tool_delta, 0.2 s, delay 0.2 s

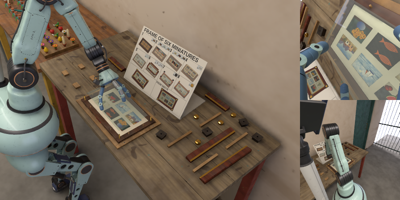R -133 985 1034, 45 69 -56, -45 72 52, 124, tips 0 -49 150, 80 34 143, -69 25 147. Base. Camera 1075, 1 69 72, 100 -1 0

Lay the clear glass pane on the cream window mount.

R501503502497500500485t500500500i466492508m538493503 B500500500
